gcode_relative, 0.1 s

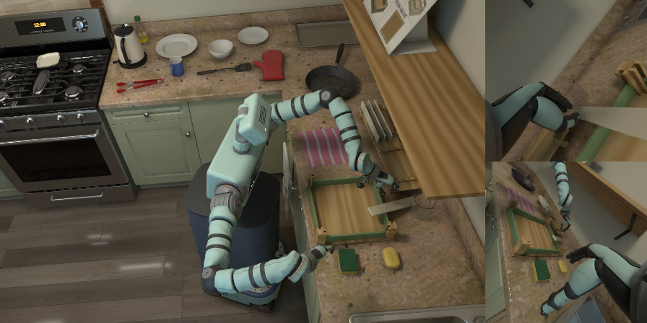R 450 -354 1142, 11 19 -98, 51 83 22, 81, tips 13 -10 103, 18 89 104, 3 90 105. L 637 76 1044, 20 4 -98, -97 -16 -20, 17, tips 21 -29 102, 17 -57 107, 3 -59 106. Base. Camera 508 -1023 2421, -27 60 -76, 94 34 -7

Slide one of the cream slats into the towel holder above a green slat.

T2 G91 G1 X1.4 Y-0.3 Z-0.6 A-0.4 B0.6 C-2.1 S55.4
T2 M100 (thumb) -1.9 1.8 0.2
T2 M100 (middle) 0.3 -2.8 -0.6
